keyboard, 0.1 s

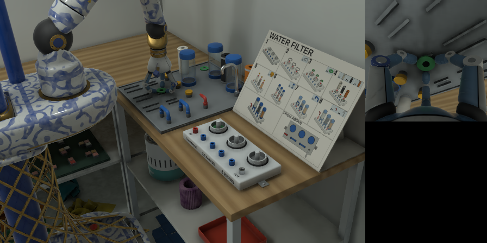R -126 767 1489, -1 100 1, -83 -2 56, 41, tips 0 -29 133, 24 14 133, -25 14 132. Base. Camera 782, -3 52 85, 100 6 0

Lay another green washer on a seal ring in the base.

> x6 thumb 0 3 0 index -3 -1 0 middle 2 -1 0
